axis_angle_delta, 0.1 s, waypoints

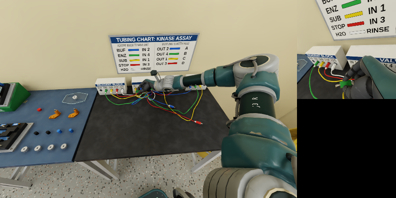R 637 -191 123, 17 77 -61, 96 -26 -5, 0, tips 8 40 122, 16 59 125, 7 45 62, -10 43 56, -22 42 51. Base. Head -24 46. Camera 128 -39 597, 63 -28 -72, -40 -91 0

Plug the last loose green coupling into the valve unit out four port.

position: 0.0 0.2 0.0; rotation: 0.53 -0.23 0.82 0.2; thumb: 1.1 3.3 -1.7; index: 0.7 -3.6 -2.0; middle: 0.0 0.0 0.1; ring: 0.0 0.0 0.0; little: 0.0 0.0 0.0
base: 0.0 0.0 0.0
head: -0.9 0.0
